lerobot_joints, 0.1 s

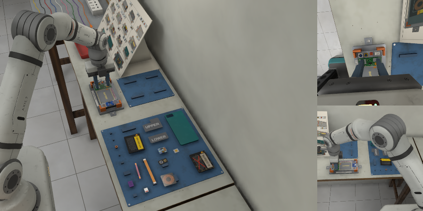R joints -50 43 89 0 48 -42, 443 460 32, 0 0 -100, 100 3 0, 36. Torso joints 440. Camera 291 -598 965, 26 66 -71, 94 -35 2
{"j1.pos": -50.2, "j2.pos": 43.0, "j3.pos": 89.1, "j4.pos": 0.0, "j5.pos": 47.9, "j6.pos": -41.5, "grip.pos": 33, "t1.pos": 439.9}

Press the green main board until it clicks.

{"j1.pos": -50.1, "j2.pos": 41.8, "j3.pos": 89.9, "j4.pos": 0.0, "j5.pos": 48.4, "j6.pos": -41.4, "grip.pos": 33, "t1.pos": 439.0}
